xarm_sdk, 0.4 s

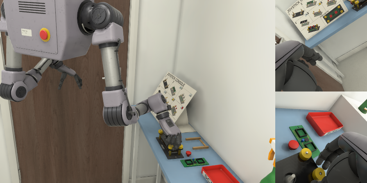R 257 -468 867, 0 0 -100, -42 -91 0, 30, tips 15 24 124, 22 69 125, 5 70 125, -11 40 66, -27 38 59. L 320 189 1019, 0 0 -100, -70 72 0, 96, tips 15 12 123, 26 -105 124, 5 -106 125, -16 -106 122, -40 -102 103. Base. Camera -721 -684 1484, 87 37 -34, 41 -91 6
right.set_servo_cartesian([257.0, -468.1, 866.7, 180.0, -0.2, -24.9])
right.set_gripper_position(269)
right.move_thumb(15.0, 24.1, 124.1)
right.move_index(22.5, 69.3, 125.0)
right.move_middle(5.0, 69.6, 125.2)
right.move_ring(-11.3, 39.9, 65.7)
right.move_little(-27.1, 37.6, 59.2)
left.set_servo_cartesian([320.3, 189.3, 1018.7, -179.8, -0.1, -135.8])
left.set_gripper_position(850)
left.move_thumb(15.0, 12.0, 123.1)
left.move_index(25.9, -105.4, 124.4)
left.move_middle(5.0, -106.2, 125.3)
left.move_ring(-16.1, -106.4, 121.7)
left.move_little(-39.7, -102.0, 103.2)
base.move(0.0, 0.0, 0.0)

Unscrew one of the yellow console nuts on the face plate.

right.set_servo_cartesian([256.3, -467.6, 866.2, 179.7, 0.2, -25.0])
right.set_gripper_position(220)
right.move_thumb(15.0, 28.1, 124.1)
right.move_index(22.5, 65.3, 125.0)
right.move_middle(5.0, 64.6, 125.2)
right.move_ring(-11.5, 39.8, 65.4)
right.move_little(-27.2, 37.9, 58.7)
left.set_servo_cartesian([319.9, 189.5, 1018.6, -179.9, -0.2, -135.8])
base.move(-0.1, -0.1, 0.0)
